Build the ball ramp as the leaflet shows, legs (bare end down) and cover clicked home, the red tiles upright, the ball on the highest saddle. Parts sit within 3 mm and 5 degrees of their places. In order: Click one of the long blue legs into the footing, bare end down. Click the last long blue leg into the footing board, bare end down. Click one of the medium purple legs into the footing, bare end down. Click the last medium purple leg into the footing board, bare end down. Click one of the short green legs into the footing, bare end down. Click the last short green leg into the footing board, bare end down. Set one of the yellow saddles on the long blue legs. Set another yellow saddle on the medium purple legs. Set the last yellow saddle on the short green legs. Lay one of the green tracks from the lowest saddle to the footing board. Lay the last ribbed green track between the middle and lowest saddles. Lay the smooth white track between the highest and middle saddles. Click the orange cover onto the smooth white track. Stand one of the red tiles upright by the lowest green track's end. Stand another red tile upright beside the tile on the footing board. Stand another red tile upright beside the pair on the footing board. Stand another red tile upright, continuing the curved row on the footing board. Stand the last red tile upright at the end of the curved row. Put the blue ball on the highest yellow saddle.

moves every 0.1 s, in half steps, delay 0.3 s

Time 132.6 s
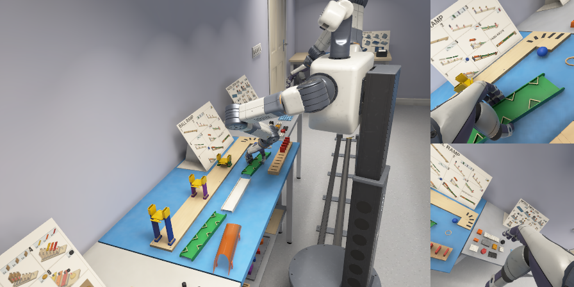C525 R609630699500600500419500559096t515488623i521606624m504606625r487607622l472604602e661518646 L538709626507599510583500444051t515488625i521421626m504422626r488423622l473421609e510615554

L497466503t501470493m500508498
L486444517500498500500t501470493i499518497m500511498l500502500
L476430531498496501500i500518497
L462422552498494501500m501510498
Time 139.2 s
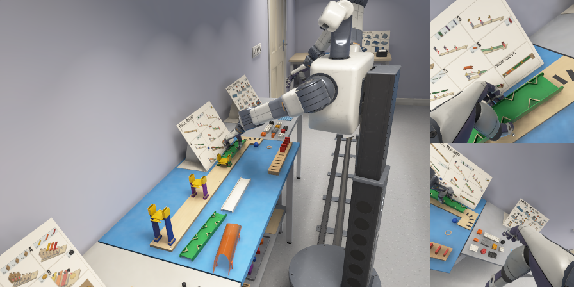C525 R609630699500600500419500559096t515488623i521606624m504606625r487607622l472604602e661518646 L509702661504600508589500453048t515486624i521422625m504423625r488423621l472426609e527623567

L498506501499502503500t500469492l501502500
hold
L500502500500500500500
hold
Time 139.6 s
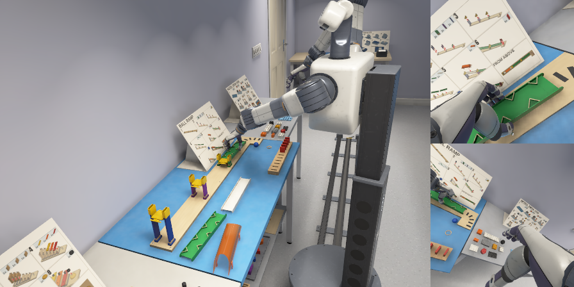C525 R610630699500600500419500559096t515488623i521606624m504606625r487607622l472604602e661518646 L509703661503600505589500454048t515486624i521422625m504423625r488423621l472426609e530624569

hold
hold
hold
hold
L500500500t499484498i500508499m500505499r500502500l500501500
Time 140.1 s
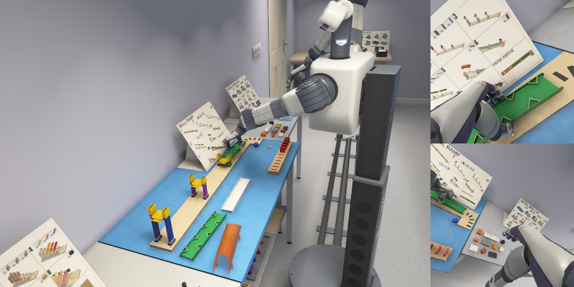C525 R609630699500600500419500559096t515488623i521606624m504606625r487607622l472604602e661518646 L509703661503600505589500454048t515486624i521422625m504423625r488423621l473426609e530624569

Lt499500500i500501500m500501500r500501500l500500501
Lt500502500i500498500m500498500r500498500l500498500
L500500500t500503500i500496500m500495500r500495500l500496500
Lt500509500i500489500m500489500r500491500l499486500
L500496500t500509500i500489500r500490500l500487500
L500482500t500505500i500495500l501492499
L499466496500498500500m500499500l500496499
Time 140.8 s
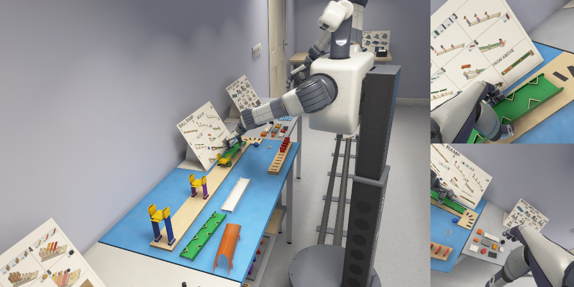C525 R609630699500600500419500559096t515488623i521606624m504606625r487607622l472604602e661518646 L509703661503600505589500454055t515489624i521419625m504419625r488420621l473423610e530624569

L496450480500490500500t500499500
L491442459500478500500t500499500
L484446430500464500500
L479456406500452500500e442494443
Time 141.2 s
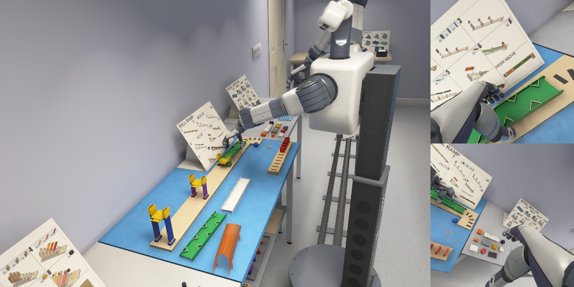C525 R609630699500600500419500559096t515488623i521606624m504606625r487607622l472604602e661518646 L509699660503600505589500455069t515496624i521411626m504411625r487411621l473410609e528622568

L474468393499444498500
L473478389499442498500
L474486386500440500500
L476492384500440500500e462494445
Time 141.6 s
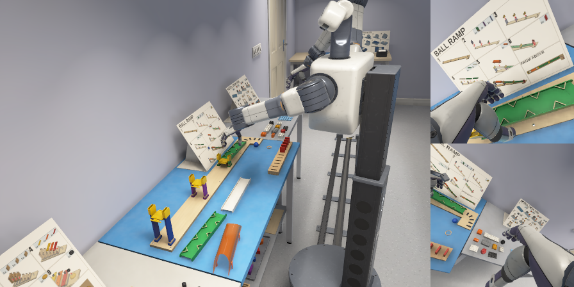C525 R609630699500600500419500559096t515488623i521606624m504606625r487607622l472604602e661518646 L506689645501600507598501480068t515495624i521412626m504412625r488411621l472409609e516618559

L476494386500440500500e463480449
L474496386499440498500e462466453
L474500386500440500500e464466453
L474502385500440500500e465468450
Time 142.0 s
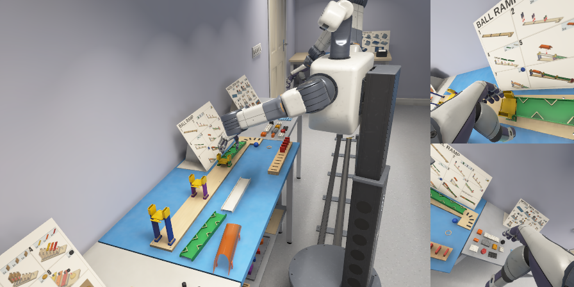C525 R609630699500600500419500559096t515488623i521606624m504606625r487607622l472604602e661518646 L500686623498600508598500521068t515495624i521412626m504412625r488411621l472409609e507619547

L474504385500440500500e472480444
L474504385497440499500e474482439
L474508385497440499500e475474441
L474508386500440500500e477472440
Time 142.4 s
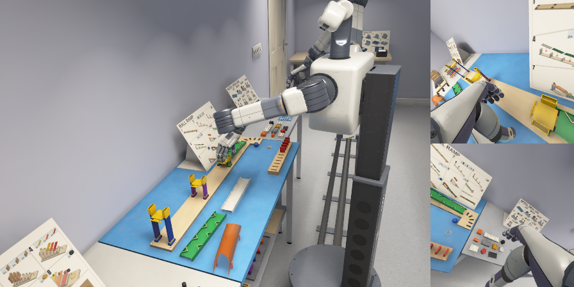C525 R609630699500600500419500559096t515488623i521606624m504606625r487607622l472604602e661518646 L495685600495600508581500558068t515495624i521412626m504412625r488411621l472409609e500613537

L474508386500440500500e479468440
L474510386500438500500e484480430
L473510387498440501500
L474512385500440500500
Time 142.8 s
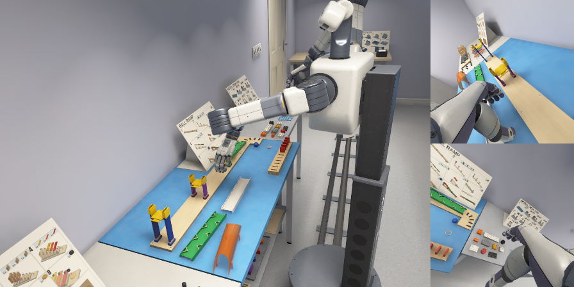C525 R609630699500600500419500559096t515488623i521606624m504606625r487607622l472604602e661518646 L490687577492600506551499586068t515495624i521412626m504412625r488411621l472409609e495608525

L474512386500440500500
L474512386500440500500
L475514388498442501500
L475514388498442501500
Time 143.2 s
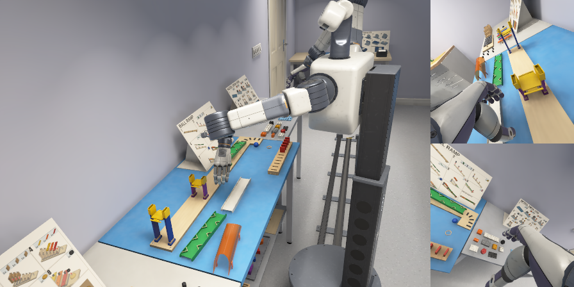C525 R609630699500600500419500559096t515488623i521606624m504606625r487607622l472604602e661518646 L485689554490599502512499599068t515495624i521412626m504412625r488411621l472409609e493606509

L475516388498442501500
L474516391500442500500
L473518389501440502500
L473520389499442503500
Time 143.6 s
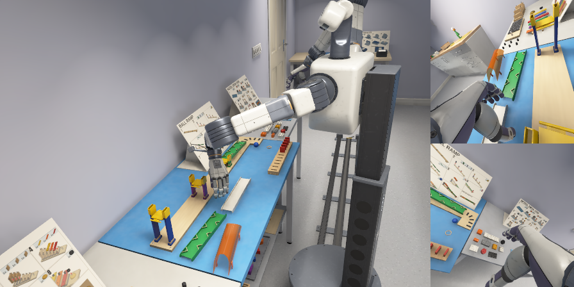C525 R609630699500600500419500559096t515488623i521606624m504606625r487607622l472604602e661518646 L480691531490599497471500596068t515495624i521412626m504412625r488411621l472409609e494606492

L474522393498444501500
L476522398500448500500
L481520414500454500500
L485520433500466500500
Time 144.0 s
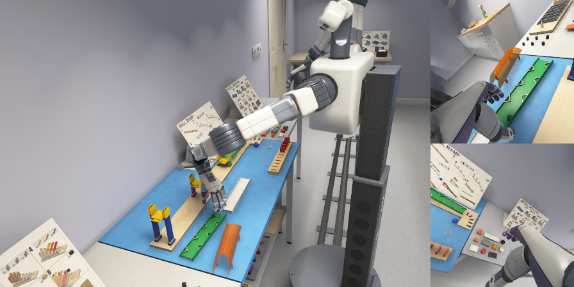C525 R609630699500600500419500559096t515488623i521606624m504606625r487607622l472604602e661518646 L474695509491599492435500576068t515495624i521412626m504412625r488411621l472409609e498605477

L489522459498478501500
L496522480
L499514496500496500500
hold
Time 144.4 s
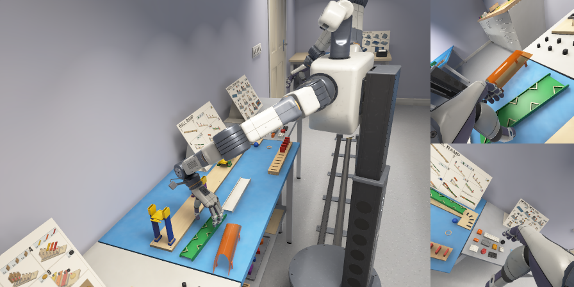C525 R609630699500600500419500559096t515488623i521606624m504606625r487607622l472604602e661518646 L471700492494599490415500553068t515495624i521412626m504412625r488411621l472409609e502606470

L500500500
hold
hold
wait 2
L500514500
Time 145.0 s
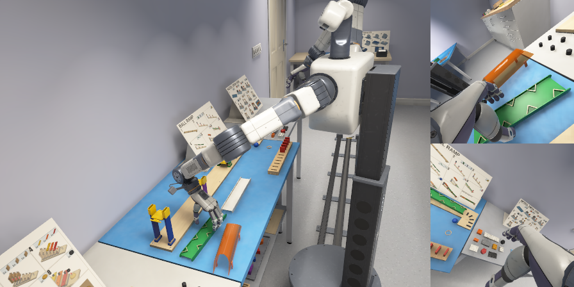C525 R609630699500600500419500559096t515488623i521606624m504606625r487607622l472604602e661518646 L471702491494599490414500551068t515495624i521412626m504412625r488411621l472409609e502607471

L500528500501502502500
L502534499
L500526500
L500516500
hold
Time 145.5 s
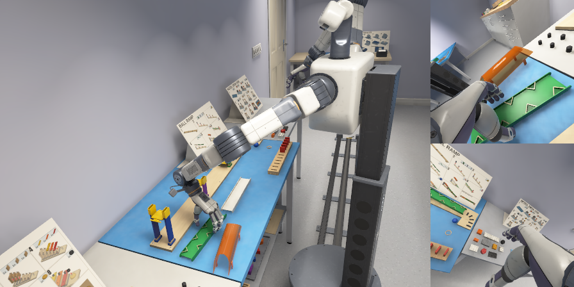C525 R609630699500600500419500559096t515488623i521606624m504606625r487607622l472604602e661518646 L471705491493599490415499552068t515495624i521412626m504412625r488411621l472409609e502608472

hold
hold
L500500500t500495500i500504500m500505500r500505500l500505501
L500502500
Lt500495500i500504500m500505500r500505500l500505500
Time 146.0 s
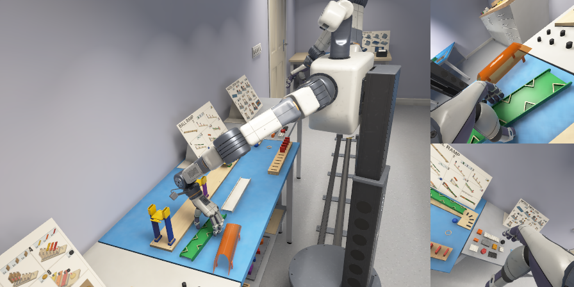C525 R609630699500600500419500559096t515488623i521606624m504606625r487607622l472604602e661518646 L471708491493599490415499552068t515495624i521412626m504412625r488411621l472409609e502610473

Lt500495500i500505500m500505500r500505500l500504500
Lm500505500r500505500l500504500
Lt500496500i500505500m500505500r500505500l500504500
Lt500496500i500505500m500505500r500505500l500504500
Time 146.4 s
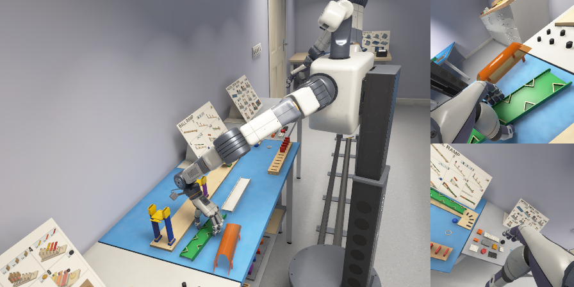C525 R609630699500600500419500559096t515488623i521606624m504606625r487607622l472604602e661518646 L471709491493599490415499552059t515490624i521416626m504417625r488417621l472415609e502610473

Lt500501500i500505500m501500500r500505500l500504500
Lt500494500i500502500m500501500r500504500l500505500
L500498500t501482498i500507499m500504499r500501500
L500484500t502470494i500512498m500508498r500503500
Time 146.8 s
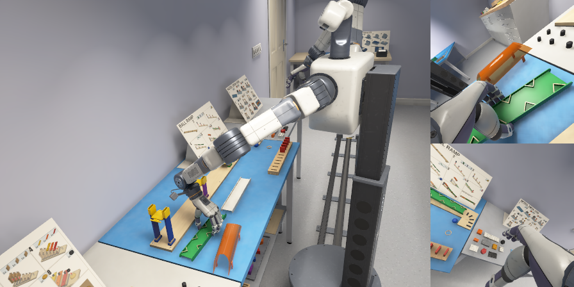C525 R609630699500600500419500559096t515488623i521606624m504606625r487607622l472604602e661518646 L471709491493599490415499552051t515488624i521421626m504422626r488423622l473420609e502610473

L499466504498500501500t502469493i500515497m500508498r500504499
L501442516t502468492i500518496m500511497l500502500e494468489
L503426535498498501500
L505418555496498501500t501469493l500502500
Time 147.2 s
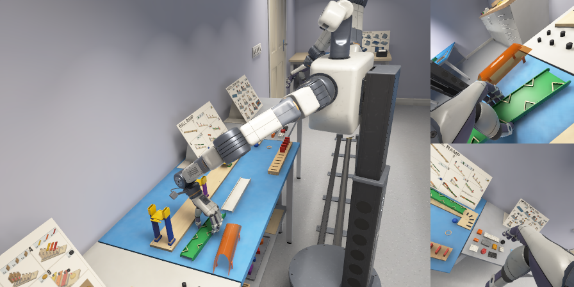C525 R609630699500600500419500559096t515488623i521606624m504606625r487607622l472604602e661518646 L471707491493599490415499552048t516485624i521421626m504422626r487423622l473424609e502610473

L507422575494498502500t500469492m501510498
L508430590492498502500
L507436596492498502500
L507444601492498502500
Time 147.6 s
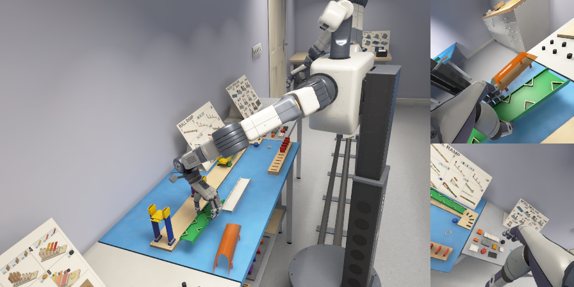C525 R609630699500600500419500559096t515488623i521606624m504606625r487607622l472604602e661518646 L471692499492599488414499552048t516486625i521422625m503423625r487424621l473426609e501603471

L507452603493496504500
L509460600493496504500
L507466594493498504500e477482579
L505476574494498502500e482480569
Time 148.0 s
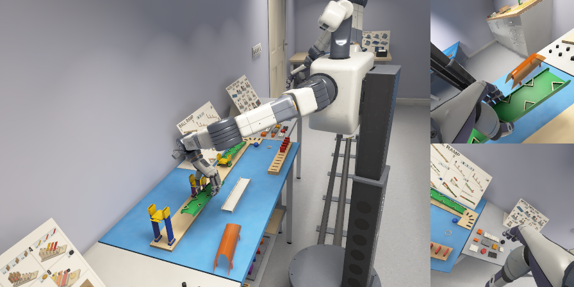C525 R609630699500600500419500559096t515488623i521606624m504606625r487607622l472604602e661518646 L473679519490598483414500550048t516486624i521422625m504423625r487424621l473426609e497601479

L502482554e487480552
L504490532498500501500e493484532
L502494520e496486520
L501498510t499468492i499517497e498492513
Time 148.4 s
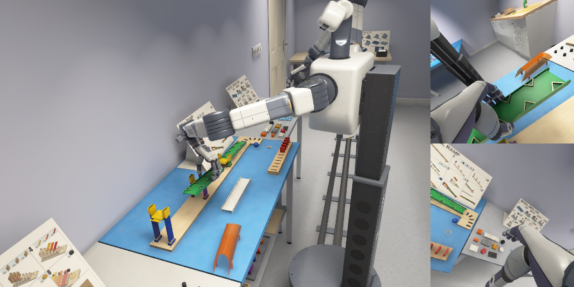C525 R609630699500600500419500559096t515488623i521606624m504606625r487607622l472604602e661518646 L474673536488597478413501549048t516486624i521422625m504423625r487424621l473426609e492599494

hold
hold
hold
hold
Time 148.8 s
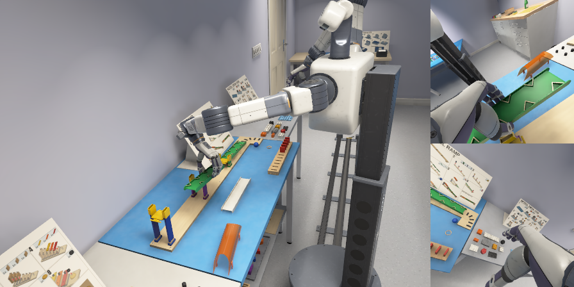C525 R609630699500600500419500559096t515488623i521606624m504606625r487607622l472604602e661518646 L474672540488597477413500549048t515486624i521422625m504423625r487424621l473426609e491597499

hold
hold
L501500497
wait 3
B500500499
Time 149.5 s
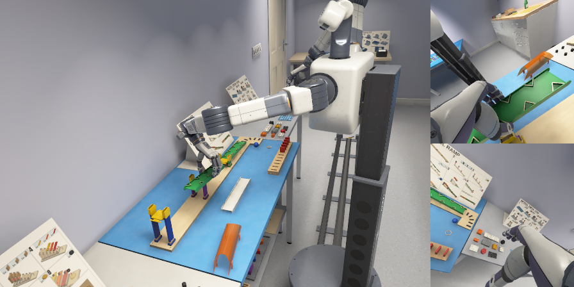C525 R609630699500600500419500559096t515488623i521606624m504606625r487607622l472604602e661518646 L474672539488597478413500549048t515485624i520422625m504423625r487424621l473426609e491596499

L499500498500498500500 B500500498
L500500494 B500500497
L501498489500498500500 B500500496
L501498485500498500500 B500500494
L501500483500496500500 B500500492
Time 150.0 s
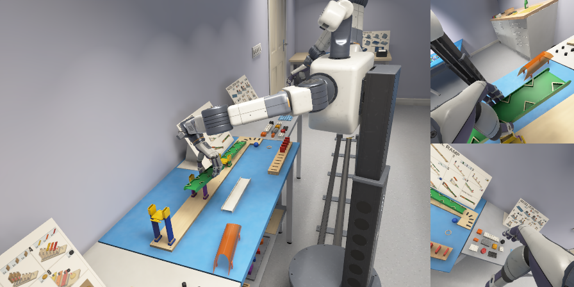C525 R610630699500600500419500559096t515488623i521606624m504606625r487607622l472604602e661518646 L474672539488597477413500548048t515485624i520422625m504423625r487424621l473426609e491597499

L500500481500496500500 B500500491
L501500478500496500500 B500500490
L500500475500494500500 B500500489
L500500470500494500500 B500500487
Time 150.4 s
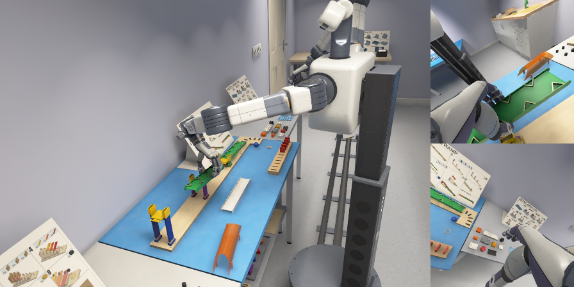C525 R613630699500600500421500561096t515488623i521606624m504606625r487607622l472604602e663518646 L474672539488597478413500548048t515485624i520422625m504423625r487424621l473426609e491596499

L501500468500494500500 B500500485
L501498463500494500500t499469492i500517497r501504499 B500500484
L503498463500492500500 B500500483
L501500461498492501500 B500500482
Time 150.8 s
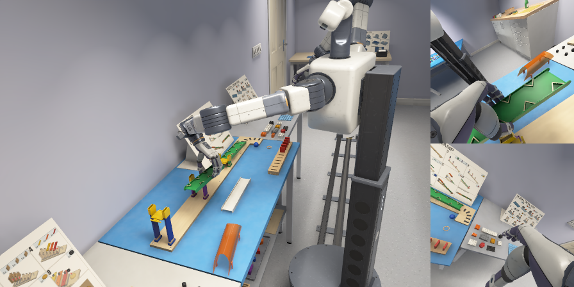C525 R619630699500600500423500564096t515488623i521606624m504606625r487607622l472604602e667518644 L474672539488597478413500548048t515485624i520422625m504423625r487424621l473426609e490596498

L502500458498492501500 B500500481
L502500455500492500500 B500500481
L503500453500490500500 B500500479
L501500451500490500500 B500500478
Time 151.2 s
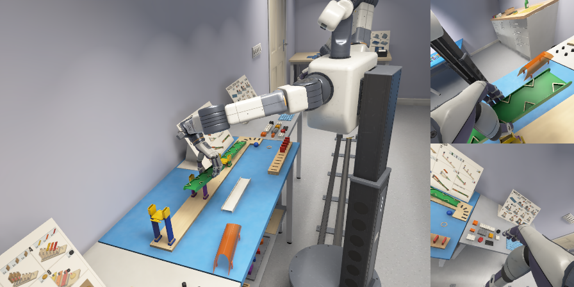C525 R627630699500600500426500567096t515488623i521606624m504606625r487607622l472604602e672518642 L474672539488597477413500549048t514486624i521422625m504423625r488423621l473426609e489595498

L502500450500490500500 B500500478
L503500449500490500500 B500500477
L501500447500490500500 B500499476
L502498446499490498500 B500499476
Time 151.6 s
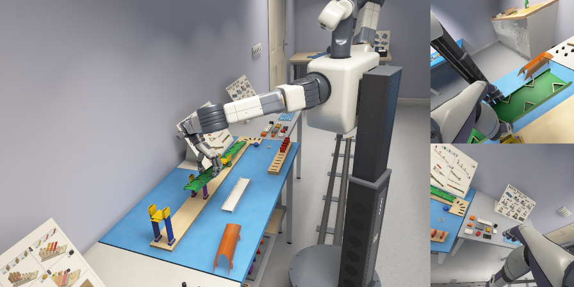C525 R637630699500600500431500572096t515488623i521606624m504606625r487607622l472604602e678518639 L474672539488597477412500548048t514486624i521422625m504423625r488423621l473426609e487594498

L503498445499490498500 B500500476
L504500444500490500500 B500500475
L503500444500488500500 B500500475
L502500444500488500500 B500500475
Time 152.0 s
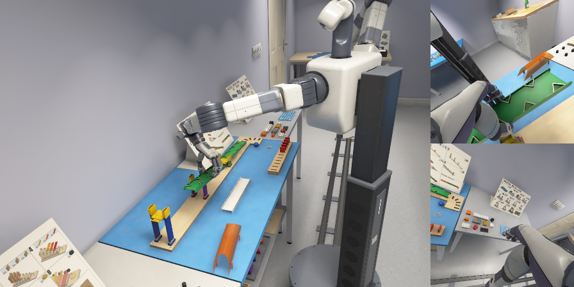C525 R648630698500600500436500577096t515488623i521606624m504606625r487607622l472604602e685518635 L475672539488597477412501548048t514486624i521422625m504423625r488423621l473426609e487593498

L502500446500490500500 B500500475
L502500444500490500500 B500500475
L504500445500490500500 B500500475
L503500445500488500500 B500500475
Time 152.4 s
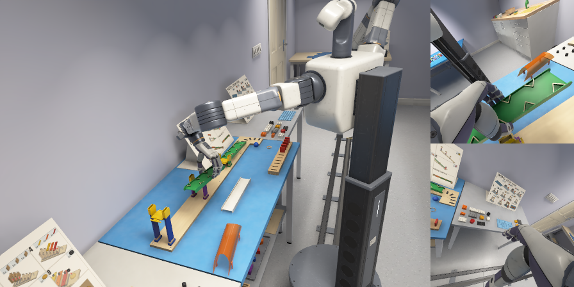C525 R659630695500600500442500581096t515488623i521606624m504606625r487607622l472604602e691518630 L474672539488597477412501548048t514486624i521422625m504423625r488423621l473426609e486592498

L502500445500490500500 B500500476
L503498448500490500500 B500500477
L502498451500490500500 B500500477
L501500451500490500500t501468492 B501500477
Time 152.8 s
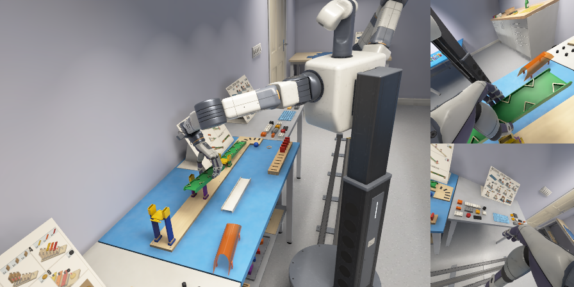C525 R670630692500600500448500585096t515488623i521606624m504606625r487607622l472604602e698518624 L474672538488597477412500548048t514486624i521422625m504423625r488423621l473426609e486590499

L502500452500490500500 B501500478
L503500453499490499500 B500499479
L503500455499492499500 B499500480
L504498456500492500500 B500500481
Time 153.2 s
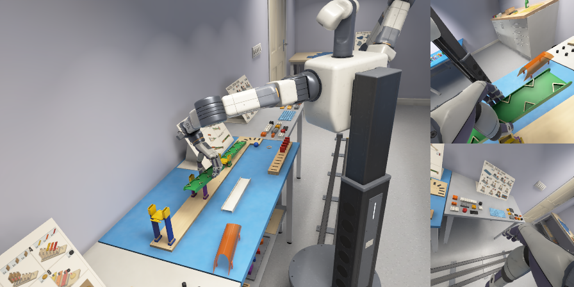C525 R680630689500600500454500589096t515488623i521606624m504606625r487607622l472604602e703518619 L474672539488597478412500548048t514486624i521422625m504423625r488423621l473426609e486589500

L500500459500492500500 B500500482
L500500462500492500500 B500500483
L501500466499494501500 B500500484
L502500467499494502500e514498472 B500500485
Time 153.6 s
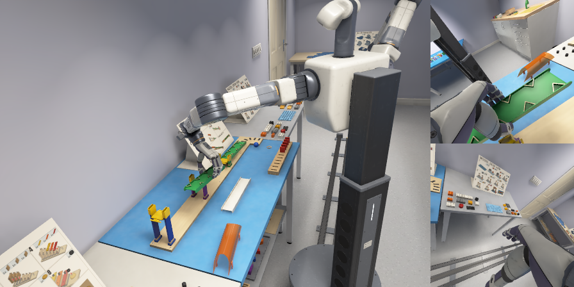C525 R689630685500600500459500591096t515488623i521606624m504606625r487607622l472604602e707518614 L475672538488597477412501548048t514486624i521422625m504423625r488423621l473426609e487587501

Re498500499 L502500470500494500500e512502474 B500500486
L500500472500494500500 B500500488
L501498477500496500500 B500500490
L501500480500496500500 B500500491
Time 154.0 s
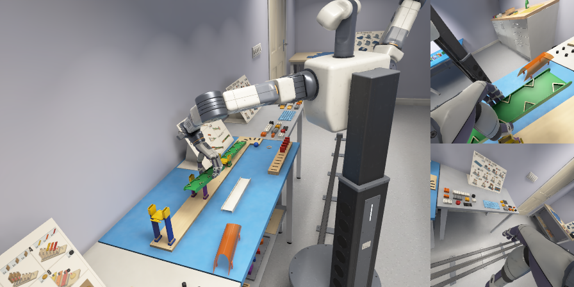C525 R696630682500600500464500593096t515488623i521606624m504606625r487607622l472604602e710518610 L475672538488597477412500548048t514486624i521422625m504423625r488423621l473426609e487585502

L500500484 B500500492
L500500487500498500500 B500500493
L501500488500498500500 B500500495
L500500493 B500500497
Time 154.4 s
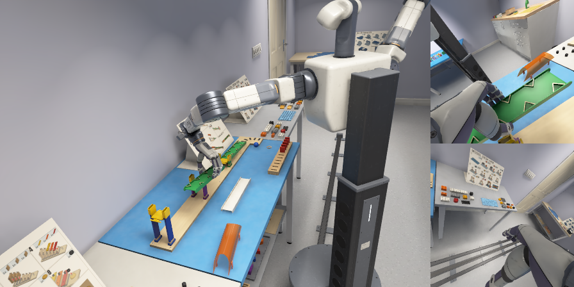C525 R700630679500600500467500594096t515488623i521606624m504606625r487607622l472604602e713518607 L474672538488597477412500548048t514486624i521422625m504423625r488423621l473426609e488585502

hold
hold
hold
L500496513t502468492r500504500
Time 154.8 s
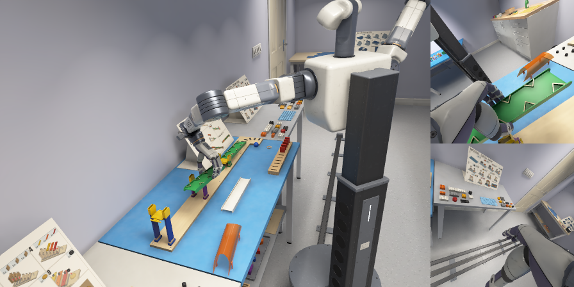C525 R702630678500600500468500595096t515488623i521606624m504606625r487607622l472604602e714518606 L474672538488597477412500548048t514486624i521422625m504423625r488423621l473426609e488585503

L503494530497500500500
L504488554496498502500
L506486575495498504500
L506486598492498504500
L510488613492498504500
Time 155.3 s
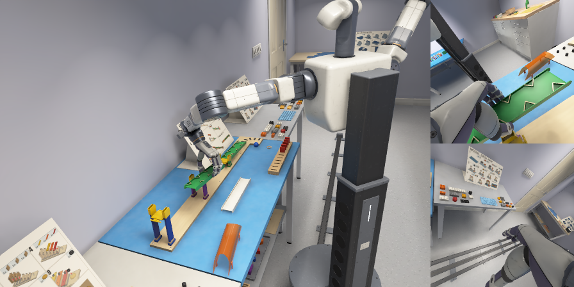C525 R702630678500600500468500595096t515488623i521606624m504606625r487607622l472604602e714518606 L475671542488596476412501548048t515485624i521422625m504423625r487423622l473426609e487585505

L509494620492498504500
L509502620492498504500
L510518618492498504500e486520627
L509532610492498504500e496524628
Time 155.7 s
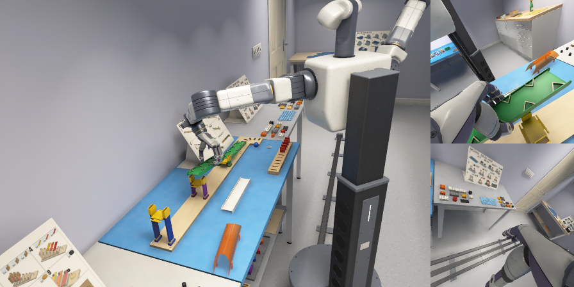C525 R701630678500600500468500595096t515488623i521606624m504606625r487607622l472604602e714518606 L476669561486595471411501546048t515485624i521422625m504423625r487423622l473426609e482588519

L506548588495498504500
L504560561496498502500
L503558530
L500546510
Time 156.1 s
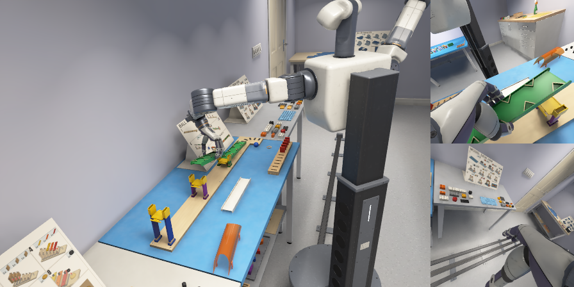C525 R702630678500600500468500595096t515488623i521606624m504606625r487607622l472604602e714518606 L478673584484592465411501545048t515485624i521422625m504423625r487423622l473426609e479592543

L500526500
hold
hold
hold
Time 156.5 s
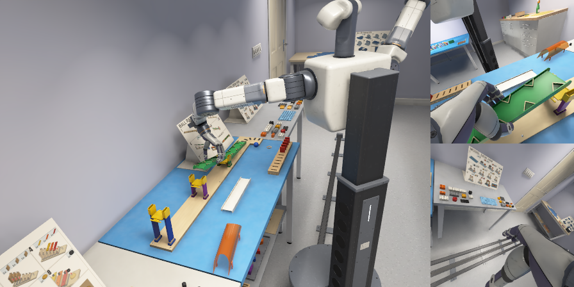C525 R701630678500600500468500595096t515488623i521606624m504606625r487607622l472604602e714518606 L478683590484592464410502544048t515485624i521422625m504423625r487423622l473426609e481598556

hold
hold
L500500500
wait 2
L504512505500502500500
L506524509500504500500
L504530511
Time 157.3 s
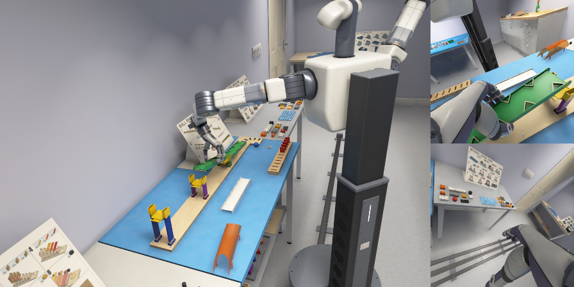C525 R702630678500600500468500595096t515488623i521606624m504606625r487607622l472604602e714518606 L478684590484592464410501544048t515485624i521422625m504423625r487423622l473426609e481599556

L502528507
L505524504
L504516501501500498500
L500512500503500500500
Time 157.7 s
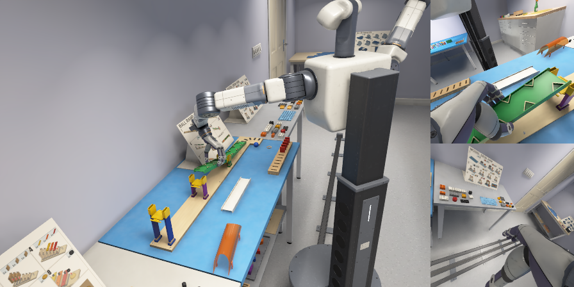C525 R702630678500600500468500595096t515488623i521606624m504606625r487607622l472604602e714518606 L479688592483592465411501546048t515485624i521422625m504423625r487423622l473426609e482601559

L496510502503500500500
L496510502504500498500
L502510501505500496500
L501510498507500498500r501505499
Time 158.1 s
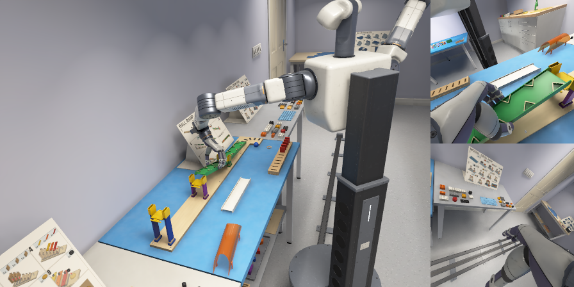C525 R702630678500600500468500595096t515488623i521606624m504606625r487607622l472604602e714518606 L479692592483592465411501546048t515485624i521422625m504423625r487423622l473426609e483603560

L500508497507500498500
L501506496507500498500
L502504497
L500504500
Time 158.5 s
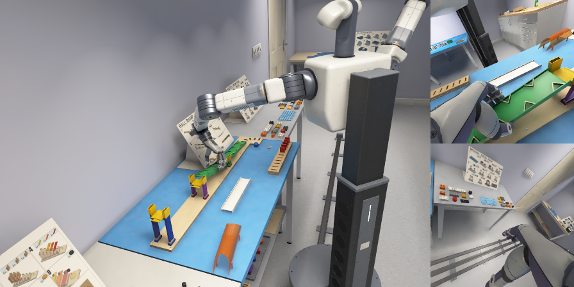C525 R702630678500600500468500595096t515488623i521606624m504606625r487607622l472604602e714518606 L479694592485594469411501546048t515486624i521422625m504423625r488423622l473426609e483604560

L494502501501500498500
L497502500502500497500
L500502497504500498500
L501504498
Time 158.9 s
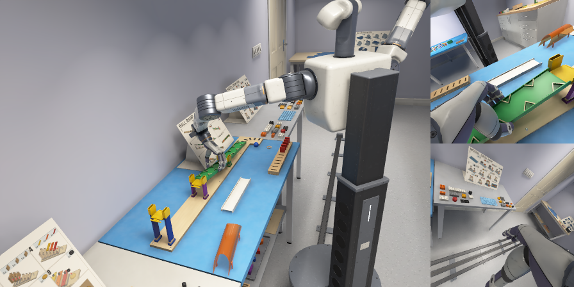C525 R702630678500600500468500595096t515488623i521606624m504606625r487607622l472604602e714518606 L479695592486595471411501546048t515486624i521422625m504423625r488424622l473426609e482604558

L501504498503500500500
hold
L500502500
hold
